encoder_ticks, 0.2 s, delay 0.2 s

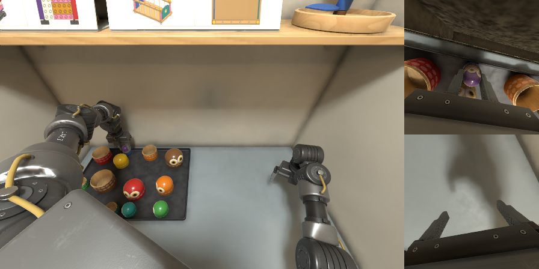R joints 37 -10 -9 70 -6 -108 19, 612 -117 102, 0 0 -100, 0 -100 0, 110. L joints 67 59 -104 34 -55 19 102, 451 733 52, 7 4 -100, 49 -87 0, 36. Torso joints 797. Base. Head 29 43. Camera 123 40 739, 64 35 -68, 48 -88 0
2468,1939,1940,2847,1981,817,2263,110,2813,2721,865,2435,1418,2264,3213,36,797,0,0,2048,2373,2537

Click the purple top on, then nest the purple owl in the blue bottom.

2468,1939,1940,2846,1981,817,2263,110,2812,2720,864,2432,1418,2267,3212,51,797,0,0,2048,2373,2537
